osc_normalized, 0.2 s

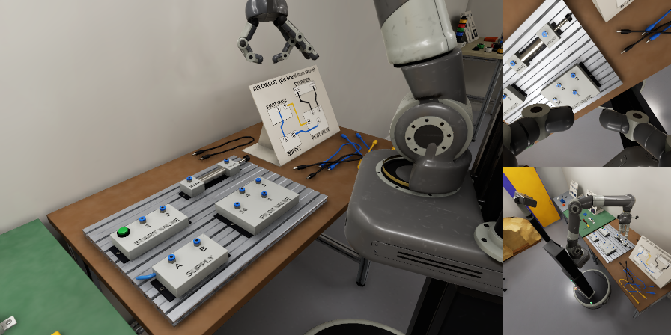R 467 -278 383, -10 13 -99, -87 -50 2, 25, tips 0 -25 158, 30 124 157, 0 23 160, -30 125 157. Base. Camera 137 617 590, 34 -80 -50, -92 -39 -1

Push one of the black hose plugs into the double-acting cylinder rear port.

[-0.072, -0.103, -0.169, -0.033, 0.038, -0.353, 0.66, 0.000, 0.000, 0.000, 0.000, 0.000, 0.000, 0.000, 0.000, 0.000, 0.000, 0.000, 0.000, 0.000, 0.000, 0.000]
